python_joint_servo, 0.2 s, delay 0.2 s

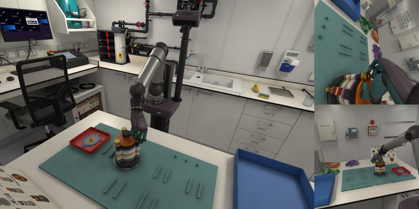R joints -31 24 -23 92 42 31 -80, 612 168 162, 28 -20 -94, 56 83 -1, 20, tips 17 23 107, 17 72 108, 6 44 74, -10 41 65, -21 39 59. Torso joints 696. Base. Camera 1087 473 661, -81 -35 -47, -43 90 6
arm.servo_j([-0.540, 0.426, -0.396, 1.610, 0.739, 0.546, -1.389])
arm.gripper.move(0.020)
arm.move_thumb(0.017, 0.023, 0.107)
arm.move_index(0.017, 0.072, 0.108)
arm.move_middle(0.006, 0.044, 0.074)
arm.move_ring(-0.010, 0.041, 0.065)
arm.move_little(-0.021, 0.039, 0.059)
torso.move(0.696)
base.move(0.000, 0.000, 0.000)

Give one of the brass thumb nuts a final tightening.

arm.servo_j([-0.457, 0.429, -0.328, 1.592, 0.801, 0.606, -1.538])
arm.move_thumb(0.016, 0.023, 0.107)
arm.move_middle(0.006, 0.043, 0.074)
